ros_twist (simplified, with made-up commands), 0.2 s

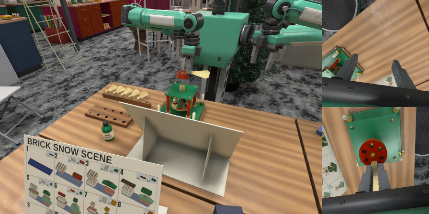R 501 29 258, 4 0 -100, -99 -15 -4, 11. L 410 311 313, 0 0 -100, 61 80 0, 70. Base. Camera 1243 337 606, -69 -44 -57, -52 85 -3

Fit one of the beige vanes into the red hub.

right_twist: {linear: {x: 0.000, y: 0.000, z: 0.000}, angular: {x: 0.00, y: 0.00, z: 0.00}}
right_gripper: {position: 0.000}
left_twist: {linear: {x: 0.001, y: 0.000, z: -0.003}, angular: {x: 0.00, y: 0.00, z: 0.00}}
left_gripper: {position: 0.070}
cmd_vel: {linear: {x: 0.000, y: 0.000}, angular: {z: 0.00}}
